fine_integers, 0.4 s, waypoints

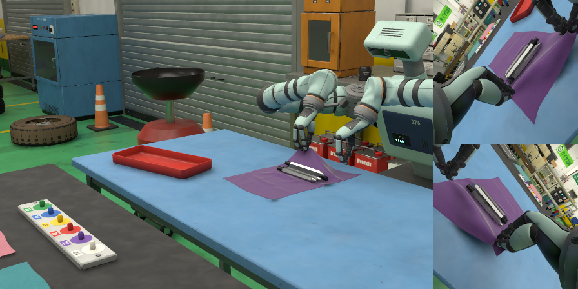R 525 -83 50, 0 0 -100, 99 13 0, 0, tips 12 29 105, 18 39 104, 3 39 105. L 526 78 51, 0 0 -100, -99 15 0, 0, tips 11 -38 102, 20 -41 105, 2 -42 105. Base. Camera 1624 1143 495, -53 -81 -25, -83 55 -3
52461,-8285,5028,20735,23570,39,0,1207,2939,10462,1794,3867,10435,321,3861,10528,52561,7834,5063,20514,-23780,83,0,1096,-3821,10250,1966,-4100,10521,235,-4176,10533,0,0,0

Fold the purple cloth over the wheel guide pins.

51088,-8306,2080,20743,23585,21,52,1800,6554,8472,1425,1658,9030,503,2618,9731,51294,7170,4601,20502,-23794,66,3976,1090,-1235,10351,2015,-6564,10660,137,-6342,10593,5,-1,-1
